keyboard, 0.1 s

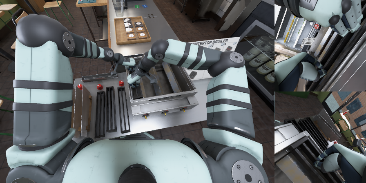R -11 471 304, 15 99 7, -97 16 -17, 0, tips 12 32 104, 14 44 105, 5 38 53, -8 36 47. L -32 470 434, 14 97 20, -97 18 -17, 0, tips 13 -32 104, 14 -45 105, 6 -38 53, -8 -36 47. Base. Head 0 60. Camera 1387, 0 87 49, 100 0 0

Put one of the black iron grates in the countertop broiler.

R> d1 f3 w1 j2 L> d1 f3 j2
